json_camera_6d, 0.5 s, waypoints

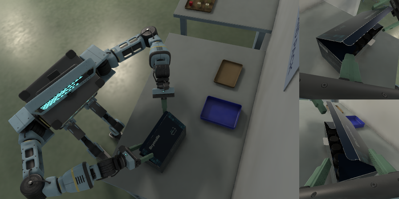R -21 251 1217, 83 -26 50, 56 35 -75, 85. L 79 60 1297, 7 99 11, -99 6 13, 0. Base. Camera 2136, -14 -48 -86
{"right": {"position": [-0.021, 0.251, 1.217], "rotation": [-0.020, -0.898, -0.439, 0.562, 0.353, -0.748], "gripper": 0.085}, "left": {"position": [0.079, 0.060, 1.297], "rotation": [-0.119, 0.120, -0.986, -0.990, 0.058, 0.127], "gripper": 0.000}, "base": [0.000, 0.000, 0.000]}

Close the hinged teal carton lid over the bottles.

{"right": {"position": [-0.037, 0.244, 1.231], "rotation": [-0.008, -0.898, -0.440, 0.563, 0.360, -0.744], "gripper": 0.084}, "left": {"position": [0.047, 0.033, 1.305], "rotation": [0.209, 0.154, -0.966, -0.897, 0.424, -0.126], "gripper": 0.000}, "base": [0.000, 0.000, 0.000]}
